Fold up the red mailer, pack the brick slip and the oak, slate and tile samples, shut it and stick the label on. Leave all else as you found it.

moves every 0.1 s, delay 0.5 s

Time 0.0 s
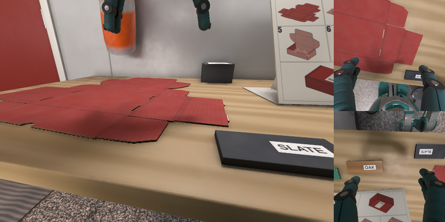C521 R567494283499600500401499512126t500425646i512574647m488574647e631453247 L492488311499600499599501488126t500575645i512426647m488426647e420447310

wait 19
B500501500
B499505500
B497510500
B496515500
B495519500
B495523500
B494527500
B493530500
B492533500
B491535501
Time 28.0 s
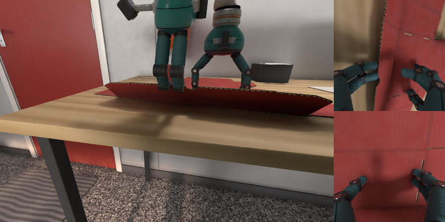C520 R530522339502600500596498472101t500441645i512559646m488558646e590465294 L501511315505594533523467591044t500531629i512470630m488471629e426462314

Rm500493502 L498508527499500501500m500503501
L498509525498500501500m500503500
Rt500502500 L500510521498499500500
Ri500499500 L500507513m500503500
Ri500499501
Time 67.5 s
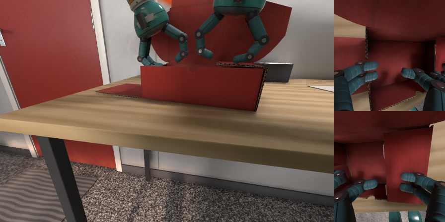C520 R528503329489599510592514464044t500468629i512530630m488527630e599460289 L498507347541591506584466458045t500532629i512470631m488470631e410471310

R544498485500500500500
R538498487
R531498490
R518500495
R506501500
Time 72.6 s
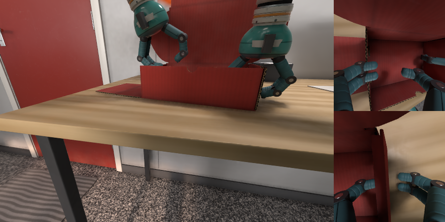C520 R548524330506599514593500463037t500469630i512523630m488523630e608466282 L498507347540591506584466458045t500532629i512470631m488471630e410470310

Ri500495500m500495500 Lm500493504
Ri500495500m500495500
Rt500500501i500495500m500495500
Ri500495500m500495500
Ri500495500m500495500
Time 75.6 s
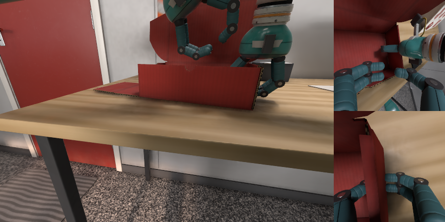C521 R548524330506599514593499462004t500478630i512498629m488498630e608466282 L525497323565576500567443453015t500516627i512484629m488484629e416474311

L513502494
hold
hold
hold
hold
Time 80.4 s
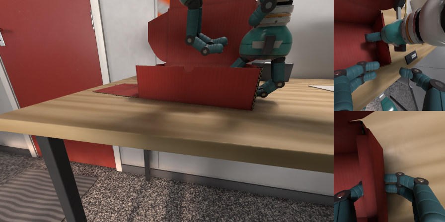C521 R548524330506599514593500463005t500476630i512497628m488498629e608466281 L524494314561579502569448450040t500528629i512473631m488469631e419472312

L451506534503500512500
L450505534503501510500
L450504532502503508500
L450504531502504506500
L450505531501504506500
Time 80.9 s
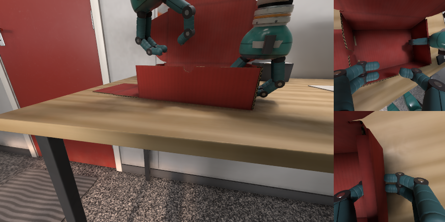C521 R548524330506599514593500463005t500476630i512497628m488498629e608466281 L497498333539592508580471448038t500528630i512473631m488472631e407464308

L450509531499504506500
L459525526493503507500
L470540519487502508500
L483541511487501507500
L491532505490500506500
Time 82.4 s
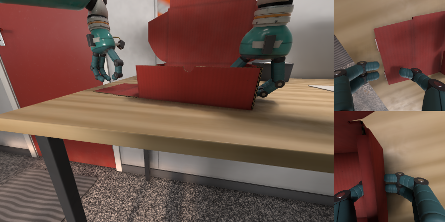C521 R548524330506599514593500462005t500476630i512497628m488498629e608466281 L451519361511599488580484442038t500528630i512473631m488473631e403469306

R500512500 L500509500
L500506500
hold
hold
L503502500
L506502499i500499501
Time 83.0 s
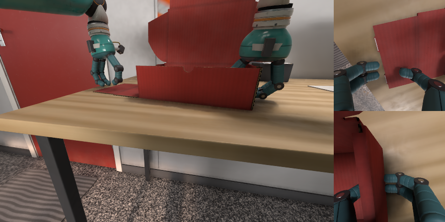C520 R548525330506599515593500462005t500475630i512497627m488497628e609467281 L450523361512599488581484443038t500528630i512473631m488473631e403471306

L507502498
L506502498
L504502499
L503502500
Li500502501
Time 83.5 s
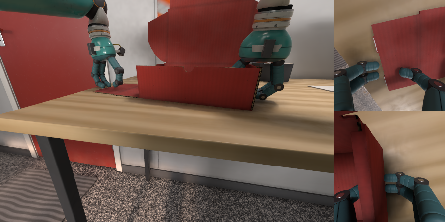C520 R548526330505599515593501462005t500476629i512498628m488498628e609467281 L451525361511599489581484443038t500528630i512473630m488473630e402472306

hold
Rt500506500i500494496 L502502500501500499500i500503501
L503502500507500496500
L503501500513501494500i500504500
L502501500516501493500
L502500500517501492500i500506499
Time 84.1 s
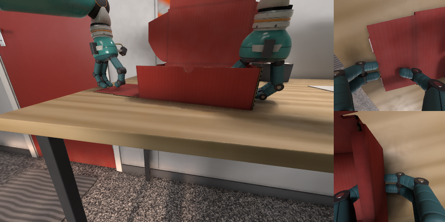C520 R548526330505599515593501462005t500476629i512498628m488498628e609467281 L453524360511599489581485443039t500528629i512471631m488473631e403472306

L503500500517501492500i500506498
L503500500516499493500i500507498
L504499501509493493500i500500499m500500501
L505499502501487492500t500497499i500501499m500503499
L505499503498484492500t500501500i500503498m500499500
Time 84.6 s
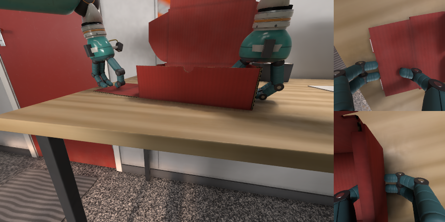C520 R548526330505599515593501462005t500476629i512498628m488498628e609467281 L453524361519598509580490441039t500528629i512470632m488474630e394472301

L504499504497483493500t500501500m500501500
L504500504497483493500
L503499504497483492500i500502500
L502497504496483492500m500504500
L501494504494484492500m500505499
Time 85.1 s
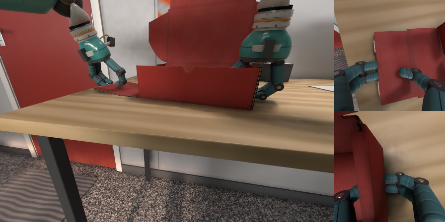C520 R548526330505599515593501462005t500476629i512498628m488498628e609467281 L454523361528592529587489451038t500527629i512471631m488472631e384472293

L502489503490489497500m500507499
L503486502485495502500i500499500
L505483501483500504500m500508498
L507479498484504505500
L509476495488510505500m500507498
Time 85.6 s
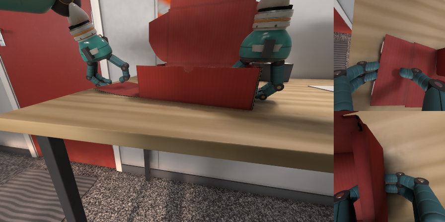C520 R548526330505599515593501462005t500476629i512498628m488498628e609467281 L454522363530590533595475482040t500528629i512473630m488469631e384473293

Ri500493495 L509475493491513504500m500506499
L506484495495509502500
hold
Lm500502499
L501500500
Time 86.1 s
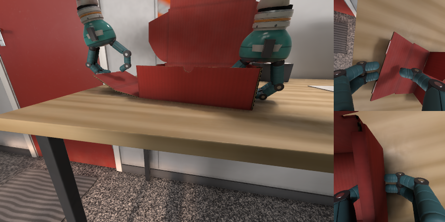C520 R548526330505599515593501462005t500476629i512498628m488498628e609467281 L456512363524597509597477490038t500528629i512473631m488473630e393470300

L502499499500501501500t500503500i500497500m500497500
L508493494500505502500m500496500
L515487489501510503500m500496500
L521482486501512503500m500497500
L524480486501511502500
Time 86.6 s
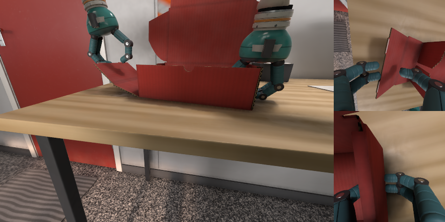C520 R548526330505599515593501462005t500476629i512498628m488498628e609467281 L457507361523597501596478481037t500528629i512473631m488476630e398467304

L528481487500507501500
L529483488
L531486488
L532490488
L533496487
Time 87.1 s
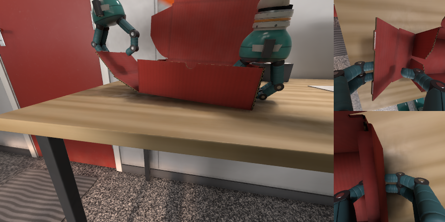C520 R548526330505599515593501462005t500476628i512498628m488498628e609467281 L464500355519598499593482467045t500531629i512469631m488469630e401464306

L534500486
L533504486499500499500
L532506486499500498500i500501500
L527511488
L523515489
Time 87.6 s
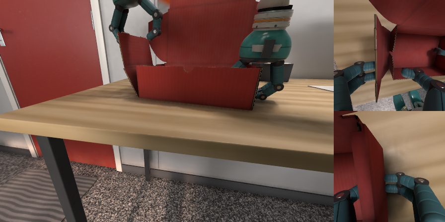C520 R548526330505599515593501462005t500476629i512498628m488498628e609467281 L481492348518598499591483463045t500531629i512469631m488469630e411461310

Ri500492494m500493496 L518519492500500501500m500502500
L513522495501500503500
L507523498502500505500m500503501
L503519500502500505500m500503501
L494498504500500499500
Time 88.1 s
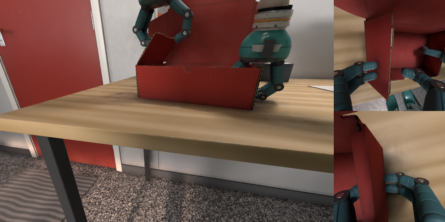C520 R548526330505599515593501462005t500476629i512498628m488498628e609467281 L497496341519598498591482463046t500531629i512469631m488468630e421462313

L485476508498500493500
L476468512497500492500
L470471515497500493500
L463481518498500495500
L458492519
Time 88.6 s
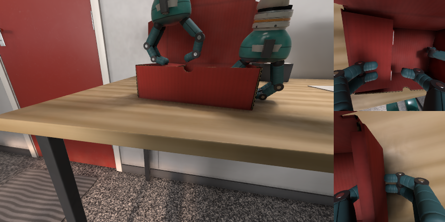C520 R548526330505599515593501463005t500476629i512498628m488498628e609467281 L502505338513599500592488463044t500531629i512470631m488470630e427466314

L456496520m500499500
L458497519
L462498517
L468499514
L482499509
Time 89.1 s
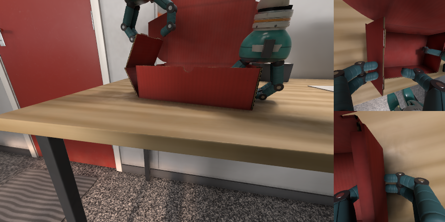C520 R548526330505599515593501463005t500476629i512498628m488498628e609467281 L486491346525597496590476464044t500531629i512470631m488471631e415462311

hold
L500500501500500501500
hold
L499501502
L488501509
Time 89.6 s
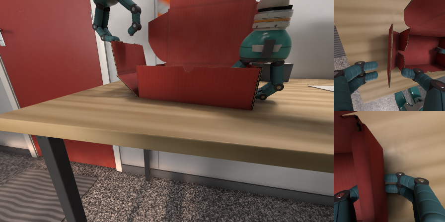C520 R548526330505599515593501463005t500476629i512498628m488498628e609467281 L466490354525597496590475464044t500531629i512470631m488470631e404461307

L478504515
L479516513499501500500
L488527509499501499500
L504530502499500496500
L518526495500500493500e493512497
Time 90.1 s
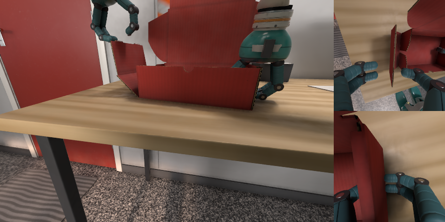C520 R548526330505599515593501463005t500476629i512498628m488498628e609467281 L464489355524597496590476463044t500531629i512470631m488470631e404461306

L529518489500501490500e495511498
L534510487499501489500e499515499
L534506488499501489500e501514500
L532506489500501490500
L528507490500501491500t500500501
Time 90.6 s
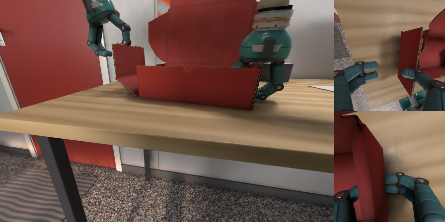C520 R548526330505599515593501462005t500476629i512498628m488498628e609467281 L459500359529596495589472463044t500531629i512470631m488470631e401465305

L524507492500501492500
L520507494500501493500
L517507495501501494500
L515508495501501495500
L513510496502501496500
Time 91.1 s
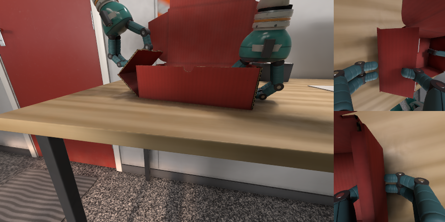C520 R548525330505599515593501462005t500476629i512498628m488498628e609467281 L477504352546588494581455462045t500531629i512470631m488470631e400472305

Rm500493495 L511513498502500497500
L508515501503500499500i500499500
L504517504503499503500t500499499m500500499
L501517505503498507500
L499514505504498511500i500501500
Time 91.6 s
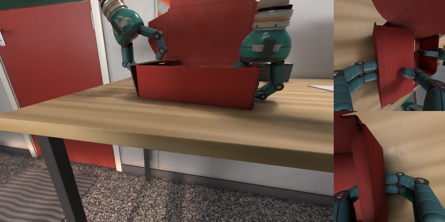C520 R548525330505599515593501462005t500476629i512498628m488498628e609467281 L487507349556583494575447460045t500532630i512470631m488470631e400477304

L497511505504497515500t500498500i500501500
L497508505505496517500
L498507505505496518500t500497500
L498508504504496517500
L498509504504497517500
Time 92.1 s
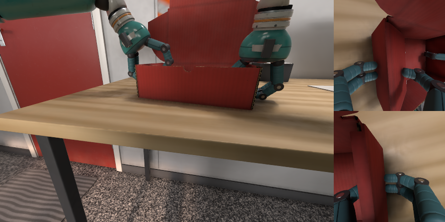C520 R548525330505599515593501462005t500476629i512498628m488498628e609467281 L490514349554584499576450458047t500533629i512469631m488470630e401480305

L499510504504497517500
L500509504504497515500t500498500
L500506503503498510500
L499502502
hold
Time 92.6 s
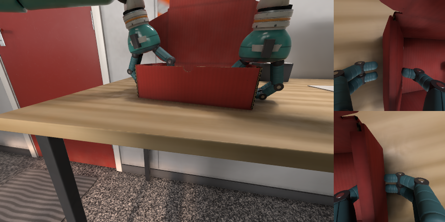C520 R548525330505599515593501462005t500476628i512498628m488498628e609467281 L488519351524597509590482461045t500532629i512470631m488470630e409475309

hold
R500505500t500504500i500494495m500494496 L498503502t500498500i500504500m500504500
R500502501499500500500t500501500i500498499m500498499 L496504503t500499500i500505500
R499502501t500499500i500501500m500501500 L496503503i500505500m500505500
Rt500498499i500502500m500503500 Li500505500m500505501
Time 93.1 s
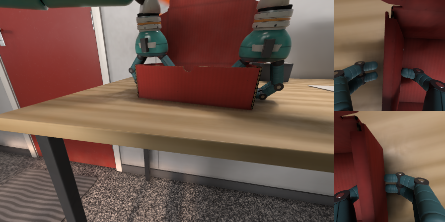C520 R548525330505599515593501462005t500476628i512498628m488498628e609467281 L487522352505599515593501464045t500531630i512470631m488470630e418472312

R500502500500500499500t500497499i500504500m500504500 Lt500501500i500505500m500504500
R499502500t500496500i500505500m500505500 Li500505500m500505500
Rt500491502i500519502m500519502 Li500505500m500505500
R499499500t500492503i500520502m500519502 Li500505500m500505500
R498489499i500516502m500515502 Li500505500m500505500
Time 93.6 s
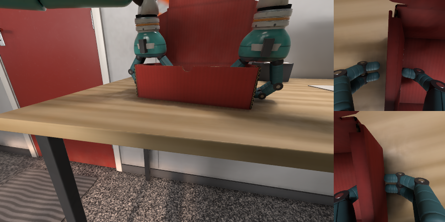C521 R547525330505599515593501463007t500474628i512498628m488499628e609467281 L487522353505599515593500464041t500533630i512475631m488474630e417472312

R498477498t500496503m500508501 Li500505500m500505500
R498466497t500502502 Lt500500501i500501500m500505500
R497461496t500506500 Lt500499501m500500499
R497461495t500509499i500501501 Lt500491498i500506497m500505497
R494463496501500501500t500509499 Lt500483494i500512494m500510494
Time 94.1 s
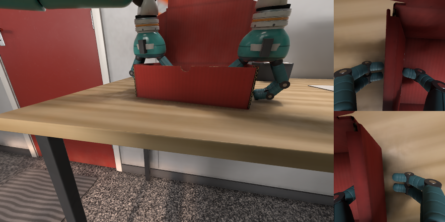C521 R547525330505599515593500463033t500467629i512516629m488517630e608467282 L486523353505599515593501464035t500534630i512482631m488481631e417473312

R477476499506498507500t500507499 Lt500479491i500516491m500515492
R458491501511495513500
R450498502513494515500e495506505 Lt500479490i500518492m500517493
R450498503514495516500 Li500516494m500515495
R449498504514495516500 Lt500485493i500513496m500513497
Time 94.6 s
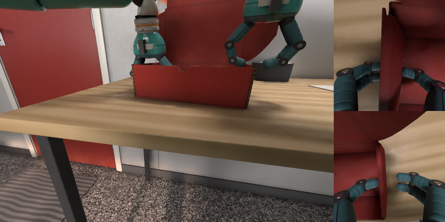C521 R545505328505599515593501462033t500472630i512522630m488522630e607459282 L486523353505599515593501464028t500530630i512486630m488485629e417473311

R449498505512494515500 Lt500486493i500514495m500513496
R450497508510494515500 Lt500484491i500515493m500514494
R451496510509495515500 Lt500482489i500516492m500515492
R452497511507495514500 Lt500480488i500517490m500516491
R454497512507495512500e478513512
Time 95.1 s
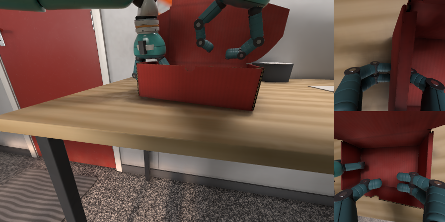C521 R524501329482593533592528472028t500477630i512522631m488522630e604460284 L486523353505599515593500464005t500518626i512496627m488496626e417473311

R458500512505497508500
R463502512503499504500
R470503511501500502500
R477502509
R487501506
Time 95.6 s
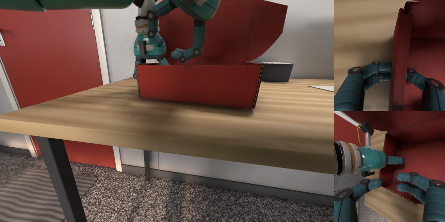C521 R496499334455577546582556489028t500477630i512522631m488522630e594469291 L486523353505599515593501464003t500518629i512498630m488498630e417473311

R496501502
hold
hold
hold
hold
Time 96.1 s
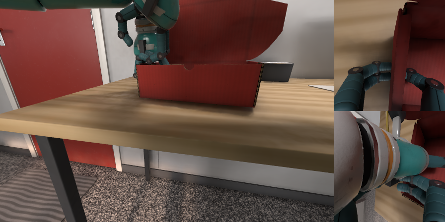C521 R476499340448571548578562493028t500477630i512522631m488522630e580472297 L486523353505599515593501464003t500518630i512498631m488498630e417473312

R500500500
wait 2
R500502500t500504500i500496500m500496500 Lt500483489i500514491m500513491
R500504501500501500500 L500501500t500485491i500512492m500512493
R501506501t500499500i500499500m500500501 Lt500487492i500511493m500510494
R501507500500501500500t500501499i500498499m500498500 Lt500488493i500510494
R502510499t500504497i500496498m500497499 Lt500489494i500509495m500508495
R503512498t500508496i500494497m500496498
